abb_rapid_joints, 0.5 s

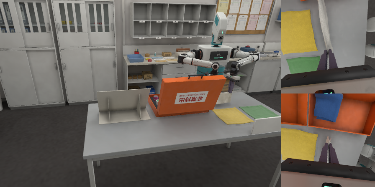R joints 94 49 -97 103 -89 85 -37, 469 -234 136, 3 0 -100, -100 0 -3, 6. L joints 97 4 -101 79 98 -81 -16, 469 -35 137, 2 0 -100, -100 0 -2, 7. Torso joints 339. Base. Camera 1871 -1205 823, -89 19 -41, 20 98 1
T_ROB_R: MoveAbsJ [94.0,49.1,-96.7,102.6,-89.4,84.9,-36.7], vmax, fine, tool0;
T_ROB_R: g_MoveTo 5.7;
T_ROB_L: MoveAbsJ [97.3,4.0,-101.2,78.7,98.2,-80.7,-16.5], vmax, fine, tool0;
T_ROB_L: g_MoveTo 7.1;
Set_torso [338.7];
Set_base [0.0,0.0,0.0];

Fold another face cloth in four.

T_ROB_R: MoveAbsJ [91.9,55.3,-100.6,116.2,-101.8,76.9,-27.5], vmax, fine, tool0;
T_ROB_L: MoveAbsJ [97.4,5.6,-106.0,92.6,86.7,-74.0,-2.0], vmax, fine, tool0;
T_ROB_L: g_MoveTo 5.7;
